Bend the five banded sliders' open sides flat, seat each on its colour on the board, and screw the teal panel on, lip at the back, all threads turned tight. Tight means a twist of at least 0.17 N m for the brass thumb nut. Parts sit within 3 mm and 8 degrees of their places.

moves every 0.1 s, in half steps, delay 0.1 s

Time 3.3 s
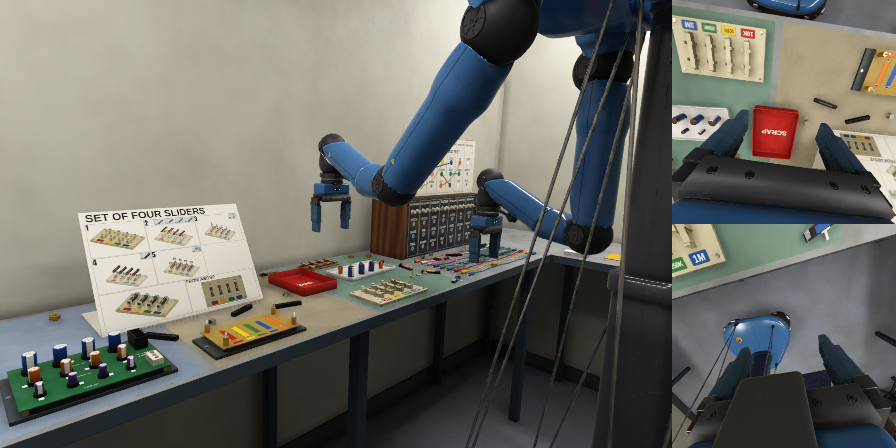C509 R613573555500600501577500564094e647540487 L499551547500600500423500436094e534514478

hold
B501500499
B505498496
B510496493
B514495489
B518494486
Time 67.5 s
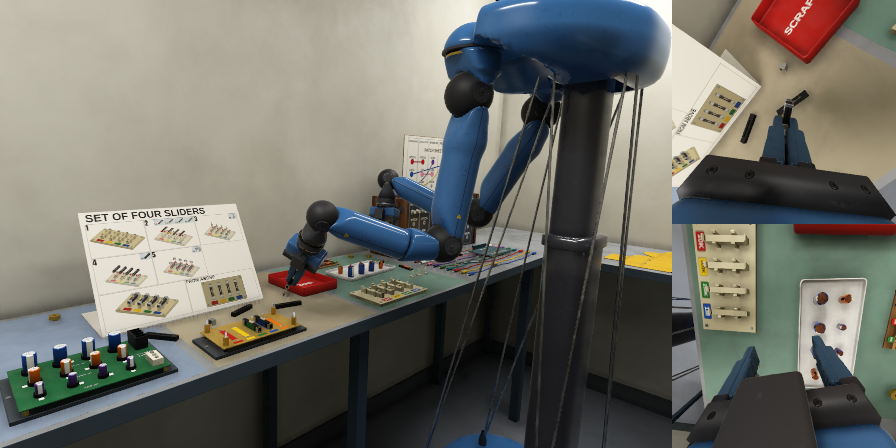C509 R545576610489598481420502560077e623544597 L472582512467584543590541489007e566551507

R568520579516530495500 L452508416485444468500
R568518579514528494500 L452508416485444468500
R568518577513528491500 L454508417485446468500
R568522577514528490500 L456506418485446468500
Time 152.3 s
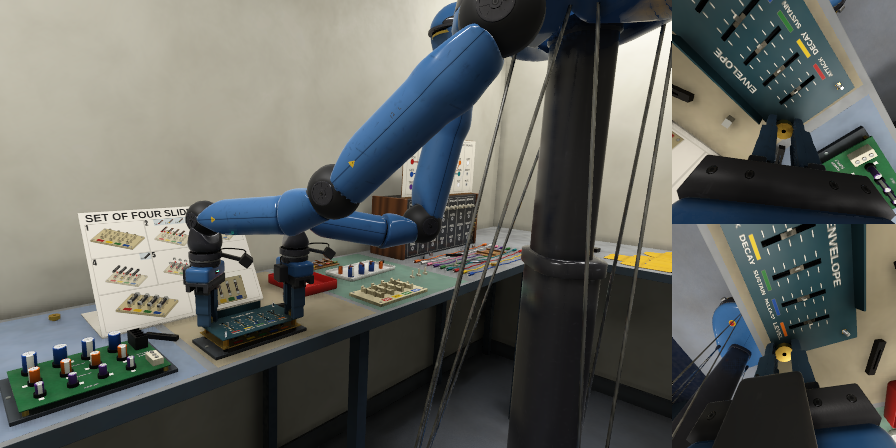C509 R478592485500600500460500592022e555539507 L432592470501600500466500406022e501515434

R500502500500608500500 L497500503502608501500
R500502500500610500500 L497500503502610501500
R500502500500610500500 L497500503502610501500
R500502500500608500500 L497500503502610501500
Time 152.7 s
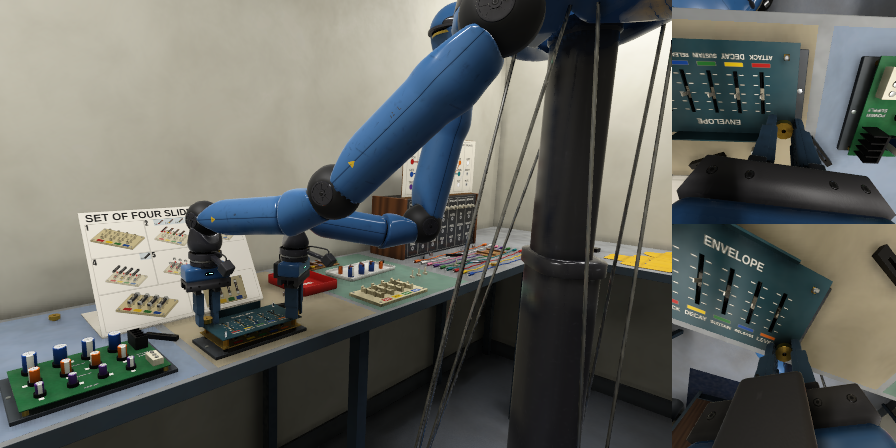C509 R478592485500600500542500591022e555539507 L432592470500600499407500462022e501515434

R500502500500608500500 L497500503502608501500
R500502500500610500500 L499500504502608501500
R500502500500610500500 L499500504502610501500
R500502500500608500500 L499500504502610501500
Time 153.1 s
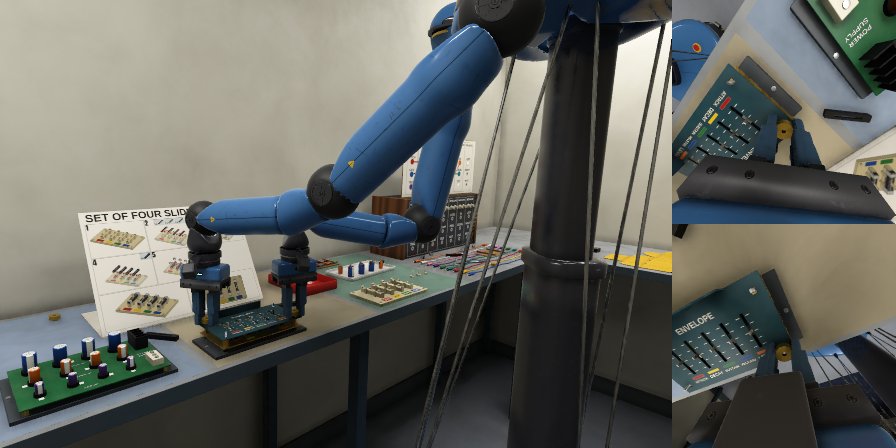C509 R478592485500600500595500530022e555539507 L432592470500600499410501544022e501515434

R500502500500608500500 L499500504502608501500
R500502500500610500500 L501500504502608501500
R500502500500610500500 L501500504502610501500
R500502500500608500500 L501500504502610501500
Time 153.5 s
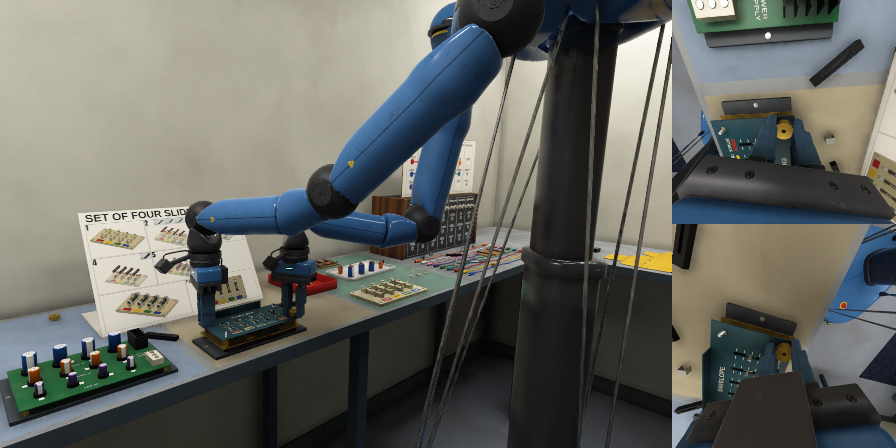C509 R478592485500600500580500440022e555539507 L432592470500600499482501598022e501515434

R500502500500602500510 L501500502502602501510
R500502500500568500508 L501500502502568501508
R500502500500522500500 L501500502500522500500
R500500500500462500500 L501500502501462498500
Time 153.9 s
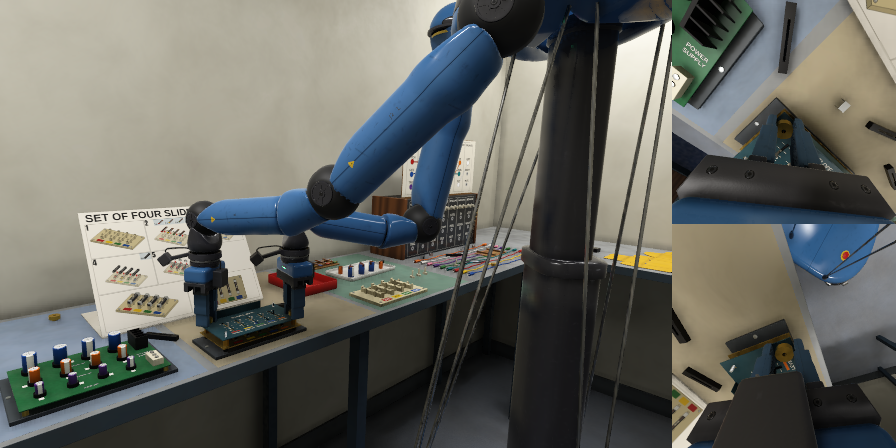C509 R478593485500600500555500416032e555539507 L432592471500600499518501598031e501515434

R500498500500412500500 L500500500502414501500
R500498500500394500500 L500500500502394501500
R500498500500392500500 L500500500500390500500
R500500500500390500500 L500498500500390500500
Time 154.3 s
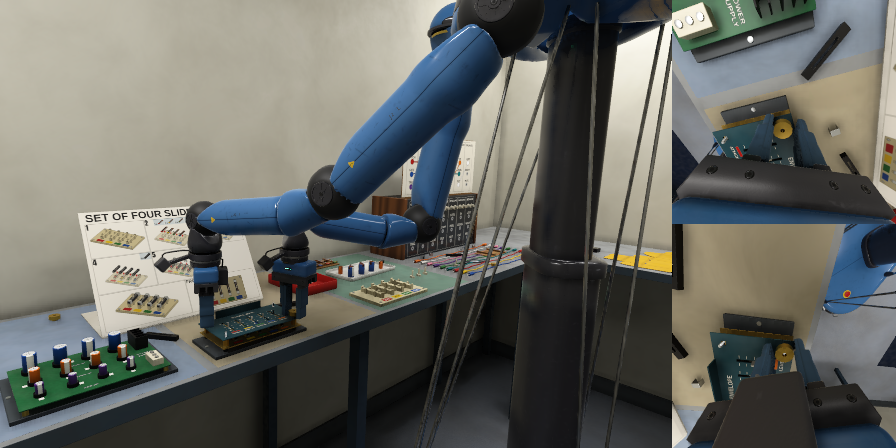C509 R478592485500600500596500471030e555539507 L432593471500600500450500587030e501515434

R500500500500390500500 L500498500500392500500
R500500500500392500500 L500500500501392498500
R500500500498392499500 L500500500501392498500
R500500500500390500500 L500500500500390500500
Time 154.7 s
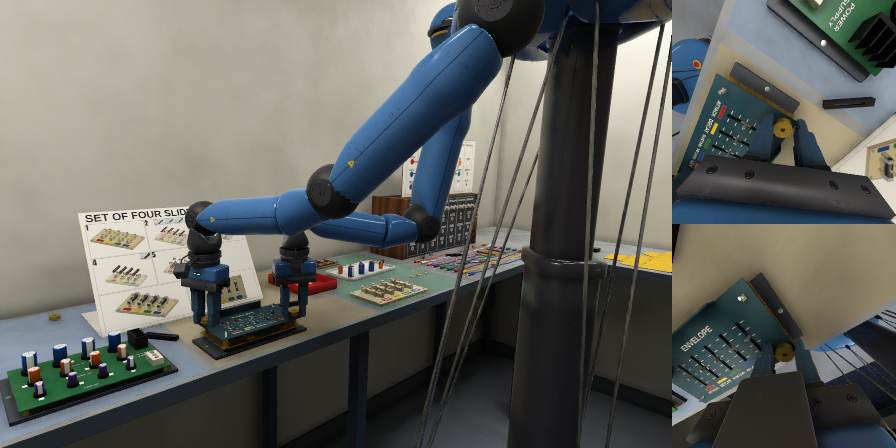C509 R478593485500600500580500561030e555539507 L432592471500600500401500511030e500515434

R500498500500392500500 L501500498498390499500
R502498501500392500500 L502500501500392500500
R500500500500390500500 L502498501500392500500
R500500500500390500500 L500498500500390500500
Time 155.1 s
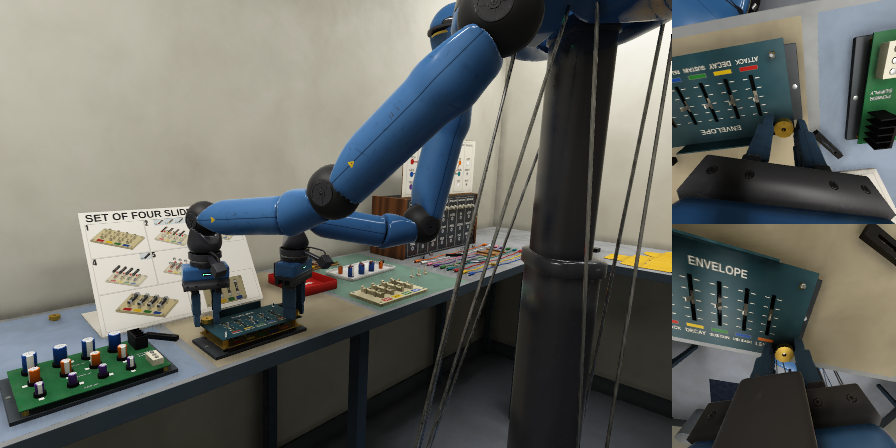C509 R478592485500600500518500598030e555539507 L432592470500600500419500441030e501515434

R500500500500392500500 L500500500500390500500
R500500500500392500500 L500500500501392498500
R502500501500390500500 L500500500501392498500
R500498500500390500500 L500500500500390500500
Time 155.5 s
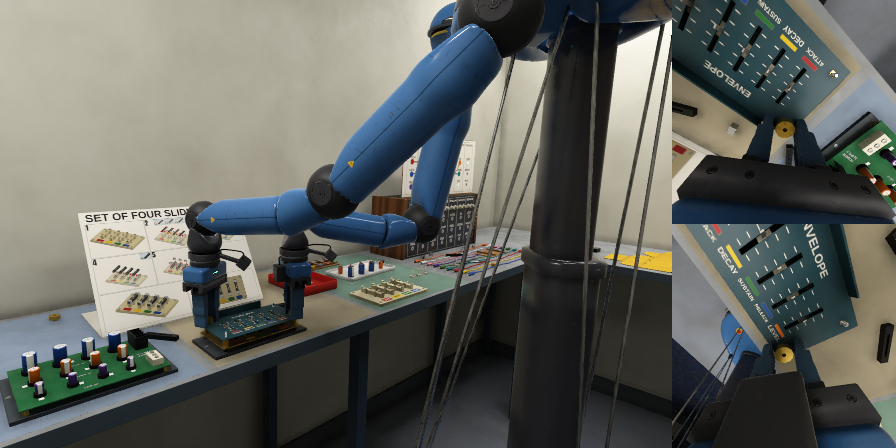C509 R478592485500600500431500572030e555539507 L432593471500600500500500400030e500515434

R500498500500392500500 L500500500500390500500
R500500500500392500500 L500498500500392500500
R500500500500390500500 L502498499500392500500
R500500500499390502500 L502500501500390500500
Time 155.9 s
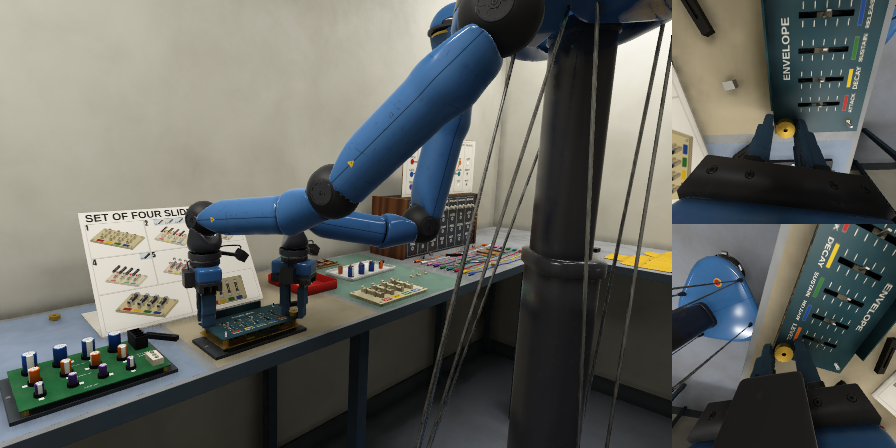C509 R478592485500600500400500508030e555539507 L432592470500600500567500426030e501515434

R500500500499392502500 L500500500500390500500
R502500501500392500500 L500500500500392500500
R500498500502390501500 L500500500500392500500
R501498498500390500500 L500500500500390500500
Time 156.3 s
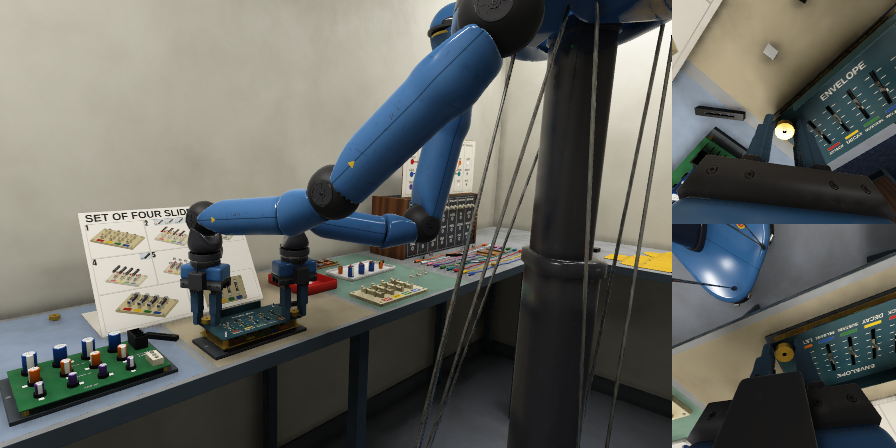C509 R478592485500600500436500423030e555539507 L432592471500600500599500511030e501515434

R501500498500398500470 L500500500500398500470
R500500500500434500500 L500498500500434500500
R502500501500472500500 L500498500500472500500
R500498500500492500500 L500500500500492500500
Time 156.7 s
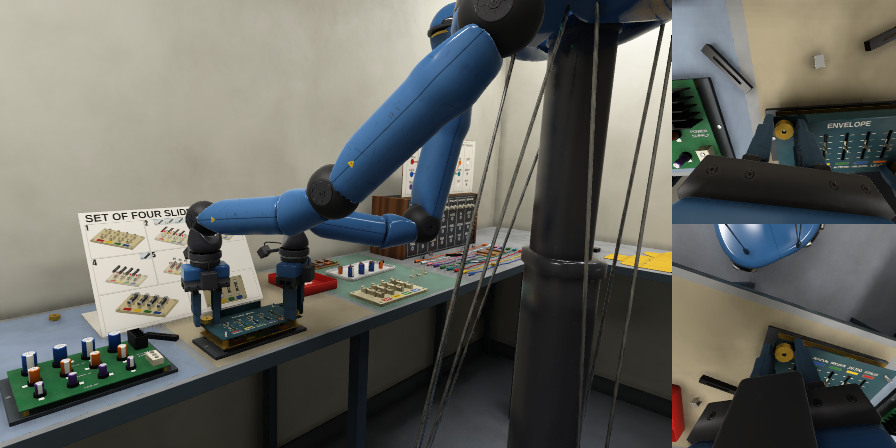C509 R478592485500600500472500404022e555539507 L432592471500600500586500551023e501515434

R500500500 L500500500500498500500
hold
hold
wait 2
R500500500500550500500 L500500500500550500500
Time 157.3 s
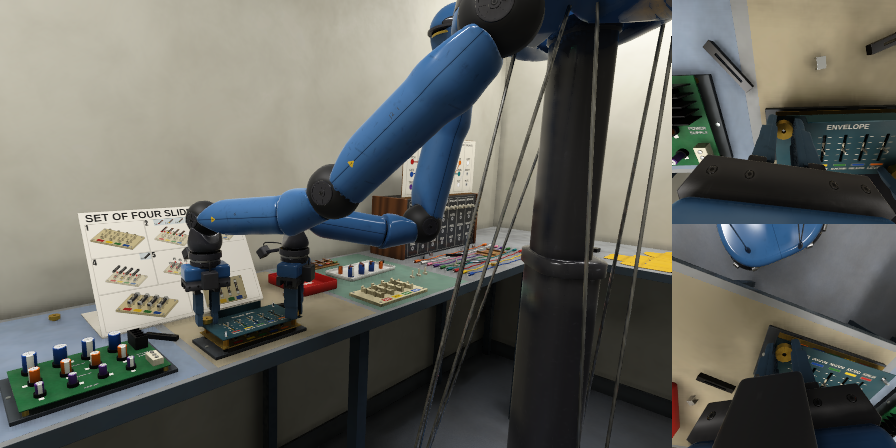C509 R478592485500600500472500404022e555539507 L432592471500600500586500551022e501515434

R500500500500598500500 L500500500500598500500
R500500500500614500500 L501500498500614500500
R500500500500614500500 L498500499500616500500
R500500500500614500500 L498500499500616500500
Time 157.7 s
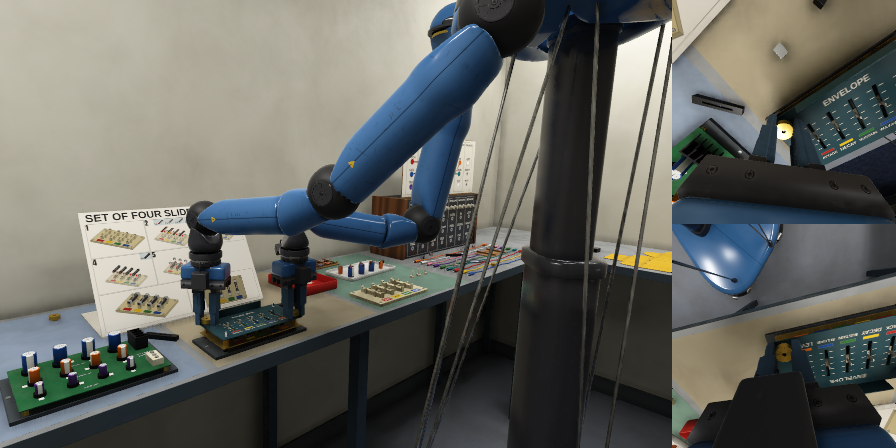C509 R478592485500600500411500454022e555539507 L432592471500600500596500472022e501515434

R500500500500616500500 L498500499502614501500
R500500500500616500500 L496500499502614501500
R500500500500616500500 L496500499500616500500
R500500500500616500500 L496500501499616502500
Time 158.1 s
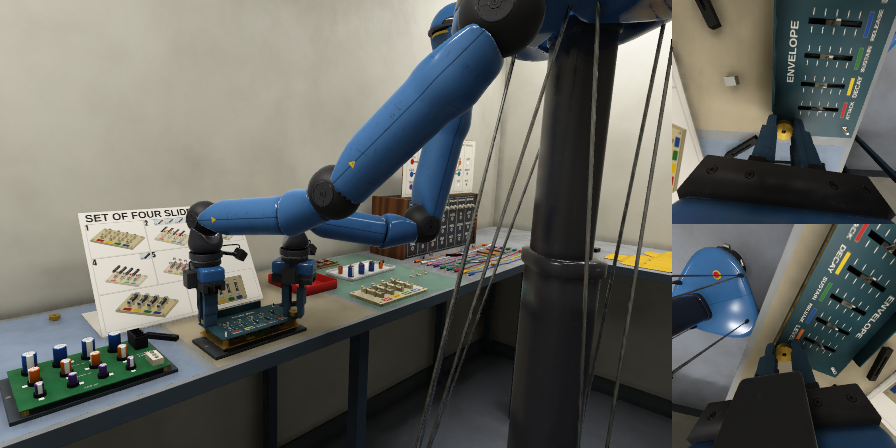C509 R478592485500600500413500550022e555539507 L433592470500600500529500404022e501515434

R500500500500616500500 L496500501501616502500
R500500500500616500500 L496500501502616501500
R500500500500612500500 L495500503502612501500
R500500500500598500500 L495500503501598502500
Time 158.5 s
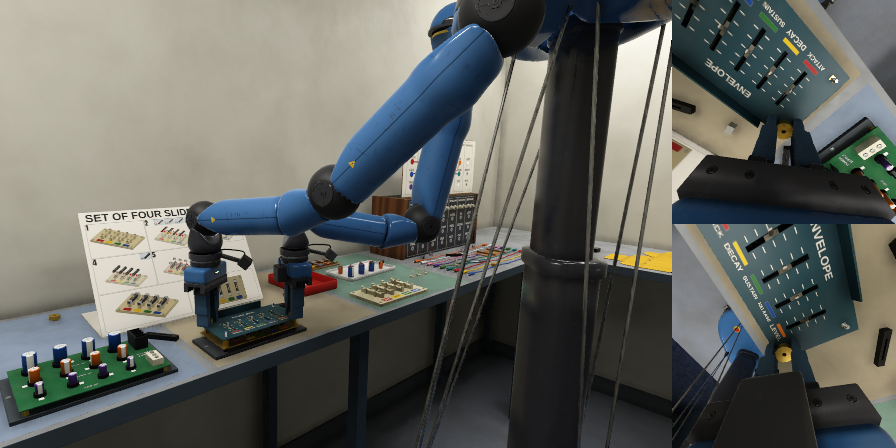C509 R478592485500600500481500598022e555539507 L432592470501600500446500416022e501515434

R500500500500582500500 L495500503501582502500
R500500500500574500500 L495500503502574501500
R500500500500574500500 L496500505502574501500
R500500500500574500500 L496500505501574502500
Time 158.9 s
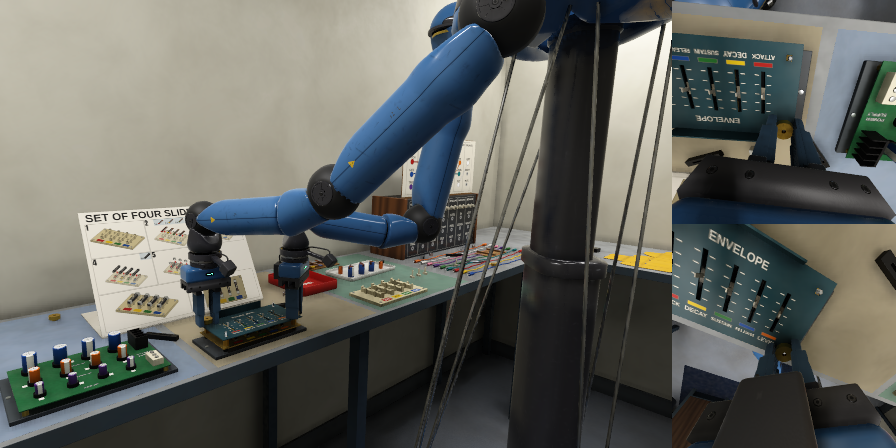C509 R479592485500600500537500593022e555539507 L432592470501600500409500458022e501515434

R500500500498574499500 L497500503501574502500
R498500501498576499500 L497500503502576501500
R498500501500576500500 L499500502500576500500
R500500500502576501500 L498500499499576502500
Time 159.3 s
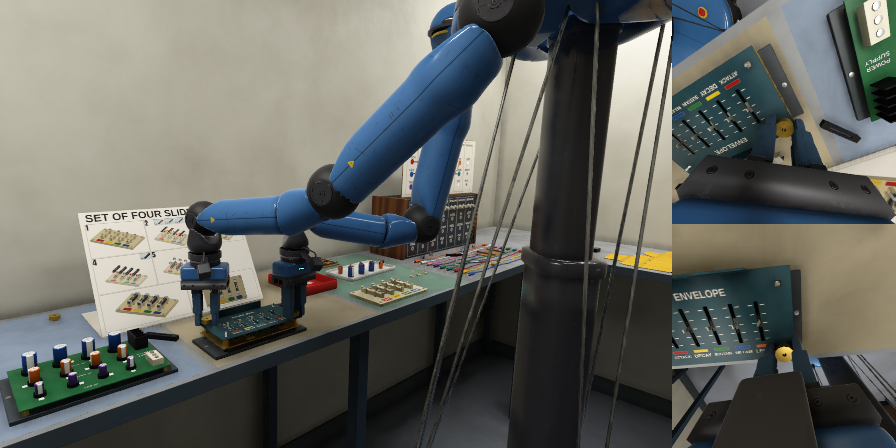C509 R478592485500600500576500564024e555539507 L432592471501600500400500506024e501515434

R502500501500570500500 L498500499499570502500
R500500500500542500500 L498500499500542500500
R500500500500514500500 L498500499500514500500
hold
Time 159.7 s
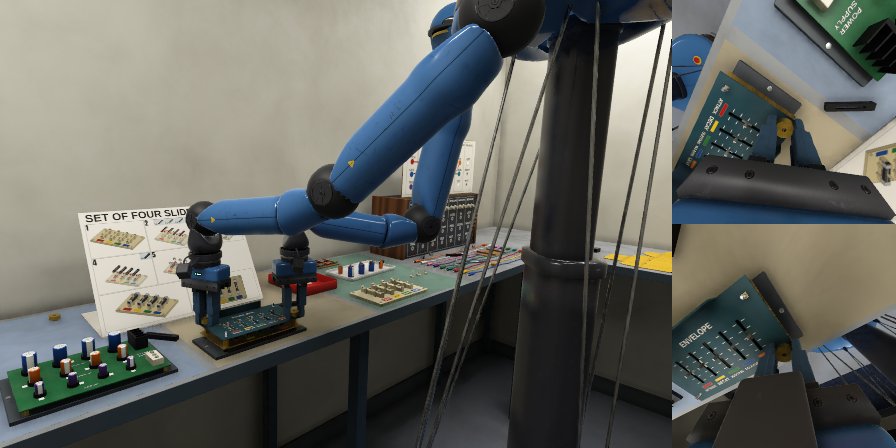C509 R478592485500600500593500536022e555539507 L432593470500600500407500538022e501515434

hold
R500500500500500500510 L498500501500500500510
R500500500500500500508 L498500499500500500508
hold
hold
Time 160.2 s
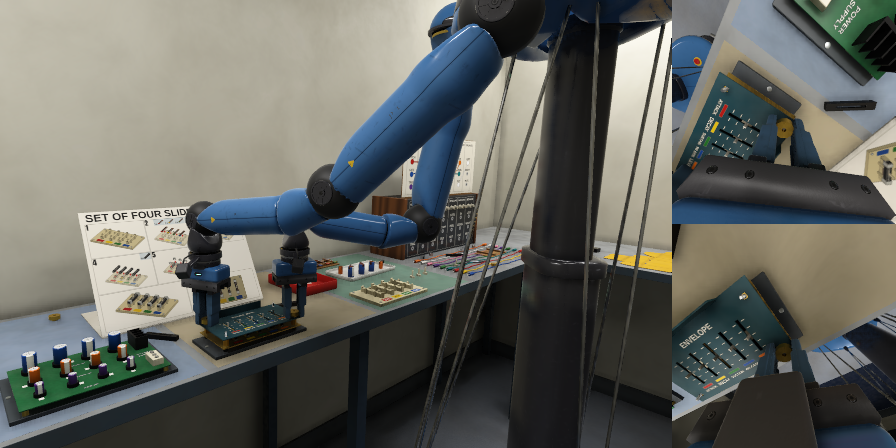C509 R478592485500600500593500536022e555539507 L432593470500600500408500538031e500515434

hold
hold
R500492500 L500494500
R500462500 L500462500
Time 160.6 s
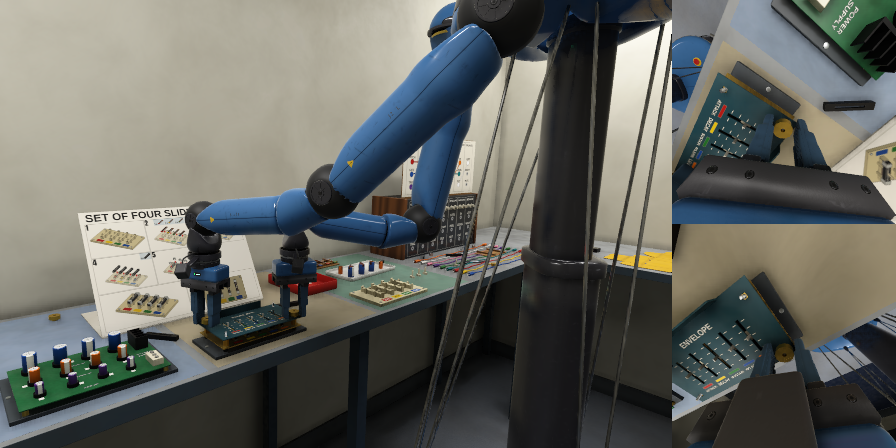C509 R478592485500600500593500536030e555539507 L432592470500600500408500538030e501515434

R500436500 L506434495
R500452500 L531450468
R502484501 L557480438
L569496425
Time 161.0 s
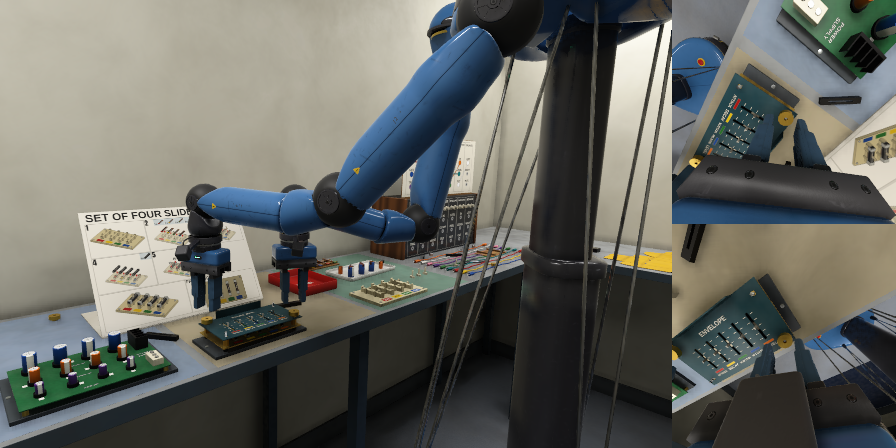C509 R478583485500600500593500536030e554539507 L438582464500600500407500538030e510524428

L566496428
L541498456
hold
L502502501
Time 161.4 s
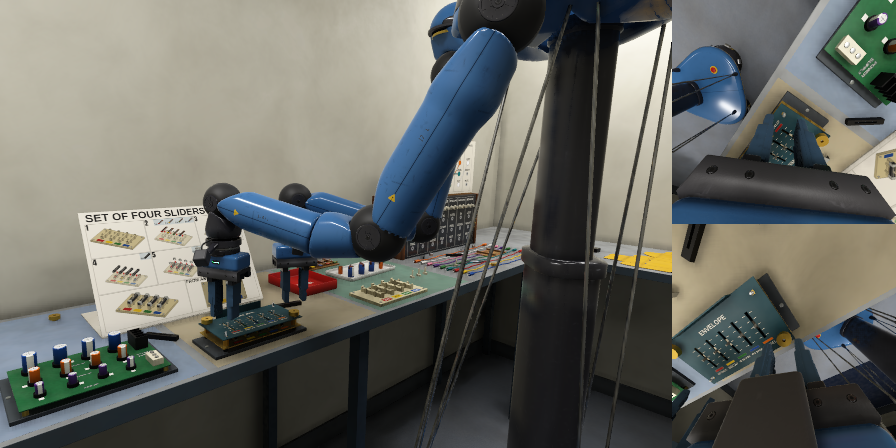C509 R479583485500600500593500536030e554539507 L447582453500600500407500538030e519531421

hold
L500500500
hold
R503498497
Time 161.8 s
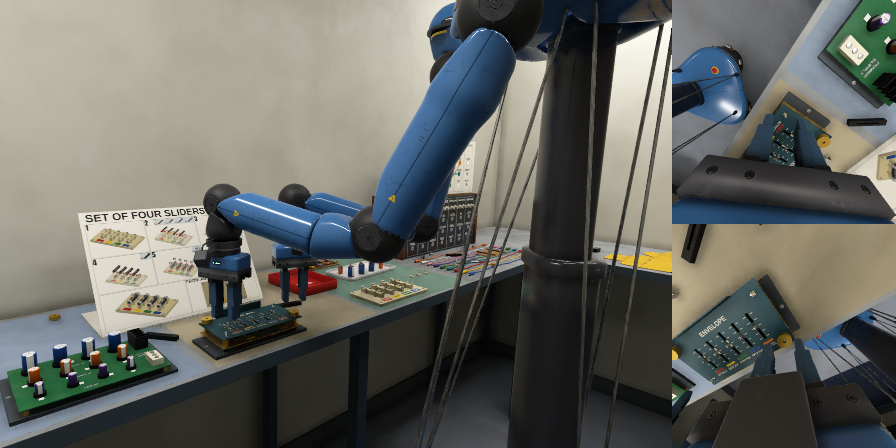C509 R478583485500600500593500536030e554539507 L447582454500600500407500538030e519531422

L501498498
hold
hold
L500500500
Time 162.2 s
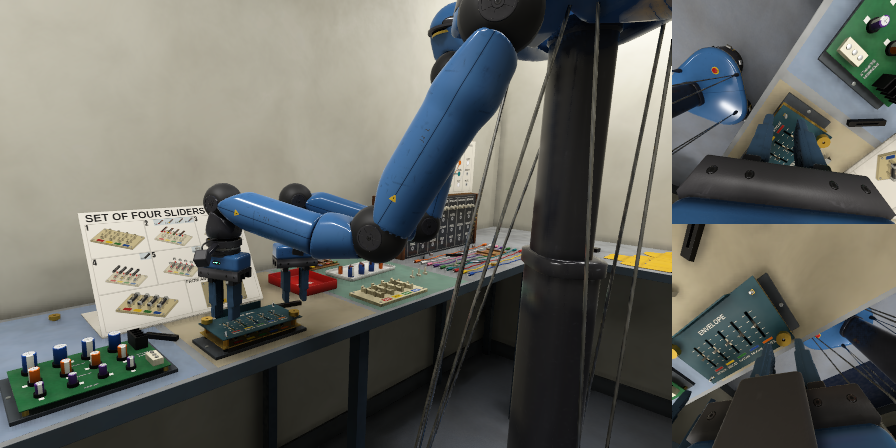C509 R479583485500600500593500536030e554539507 L447582453500600500407500538030e519531421

hold
B499497496
B497489484
B494478468
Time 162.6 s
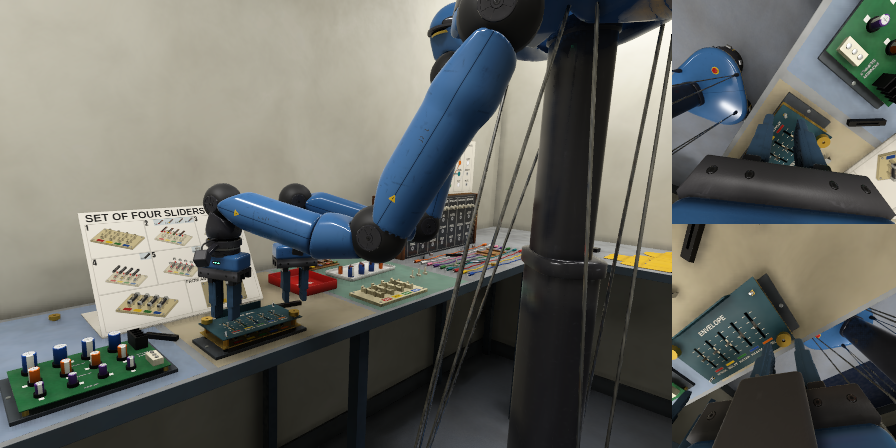C509 R480583488500600500594500534030e556539509 L447582457501600500408500540030e520531424

B490468453
B487461443
B486457438
B486458439
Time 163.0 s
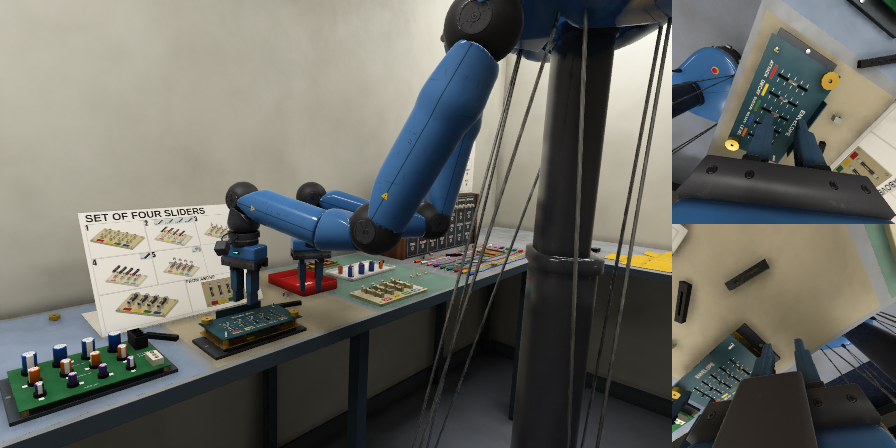C509 R494583521500600500598500518030e573539529 L457582496501600500416501554030e523531451

B487463445
B490471455
B494480468
B497491484
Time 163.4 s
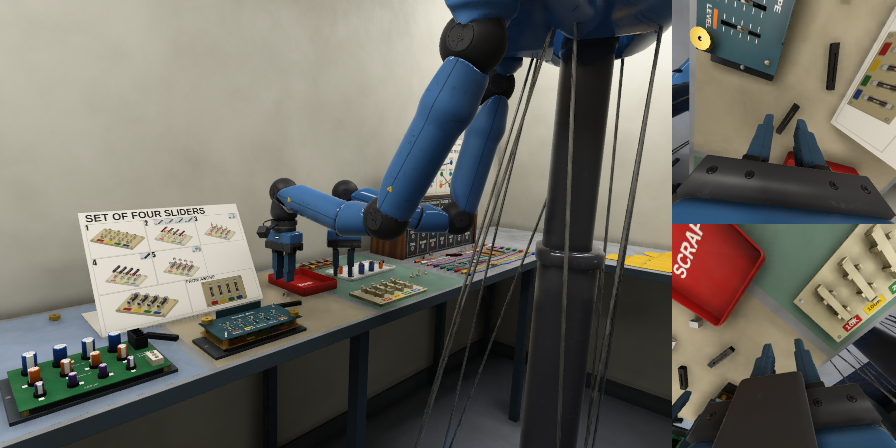C509 R511583545499600499600501504030e590539542 L471581526500600499424500565030e530531473

hold
hold
hold
hold
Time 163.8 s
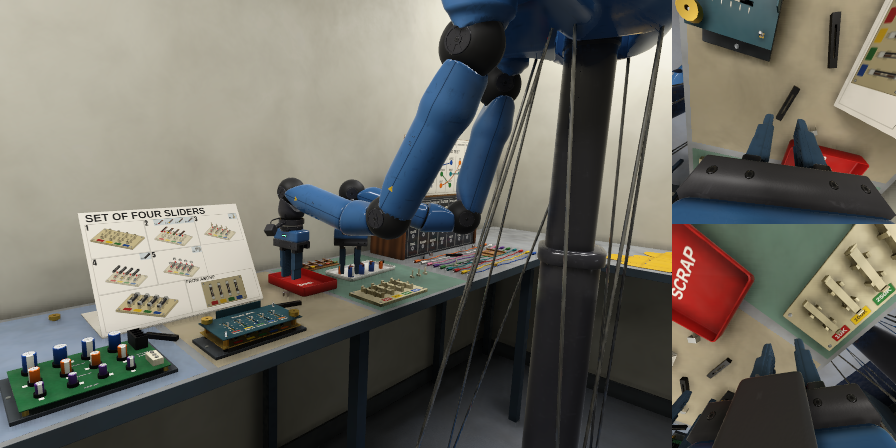C509 R512583546500600500600500503030e591539543 L472582527500600500425500566030e530531473

hold
R538500534498480499512 B500500500
R569500563498462499500
R578500568498456501500
